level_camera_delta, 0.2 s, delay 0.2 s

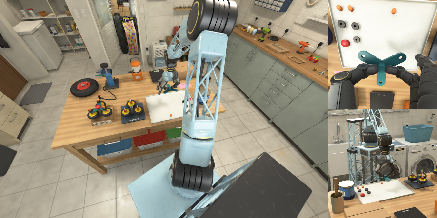R 48 682 806, 0 100 1, -97 0 -25, 16, tips 0 -22 158, 30 95 176, 0 17 160, -30 97 175. Camera 1711, 0 76 65, 100 0 0

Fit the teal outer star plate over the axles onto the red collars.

R420463463499500500485t500509496i500499500m500486493r500497501
